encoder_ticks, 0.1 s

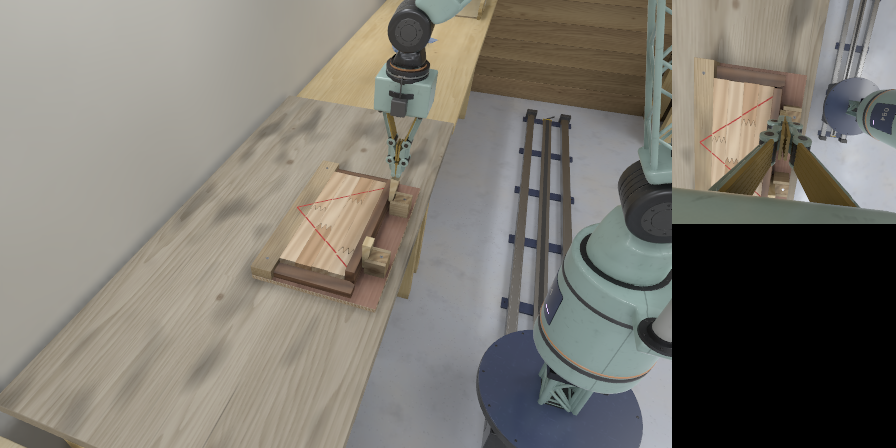R joints -2 15 123 -2 42 94, 588 8 146, 0 -3 -100, -100 0 0, 0. Torso joints 10. Base. Camera 412 946 786, 25 -71 -66, -94 -34 0
2028,2217,3451,2021,2522,3115,0,10,0,0,2048

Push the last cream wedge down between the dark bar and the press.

2038,2227,3456,2044,2511,3087,0,9,0,0,2048
